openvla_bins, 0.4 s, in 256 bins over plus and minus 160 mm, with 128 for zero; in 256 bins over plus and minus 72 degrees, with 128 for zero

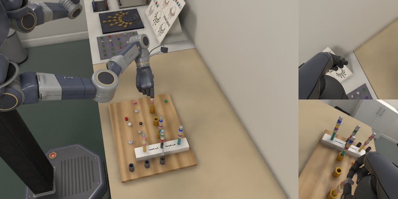R 14 -22 1131, 18 68 71, 3 72 -69, 2, tips 17 34 106, 19 58 108, 7 45 62, -10 43 55, -22 42 51. L -149 -480 1184, 1 67 74, -97 18 -15, 96, tips 15 12 123, 21 -106 124, 4 -106 125, -13 -107 122, -28 -104 102. Base. Camera 974, -1 -67 -74

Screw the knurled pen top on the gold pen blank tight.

128 127 128 129 140 142 0 128 128 128 128 127 128 128 128 128 128 128 128 128 128 128 128 128 128 128 128 128 255 128 128 128 128 128 128 128 128 128 128 128 128 128 128 128 128 128 128
